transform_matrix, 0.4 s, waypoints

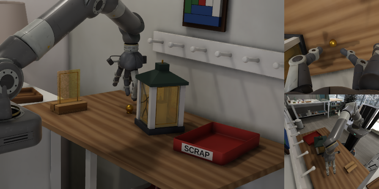R 728 203 90, 3 -1 -100, 36 93 0, 56, tips 0 -41 176, 30 124 157, 0 38 177, -30 124 157. Camera -472 -1190 561, 65 72 -25, 75 -66 4
matrix: -0.933 0.359 0.028 0.728 0.359 0.933 -0.012 0.203 -0.031 -0.001 -1.000 0.090; gripper: 0.056; thumb: 0.000 -0.041 0.176; index: 0.030 0.124 0.157; middle: 0.000 0.038 0.177; ring: -0.030 0.124 0.157

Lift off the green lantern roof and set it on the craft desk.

matrix: -0.693 0.716 0.087 0.725 0.716 0.697 -0.033 0.186 -0.084 0.040 -0.996 0.130; middle: 0.000 0.039 0.177
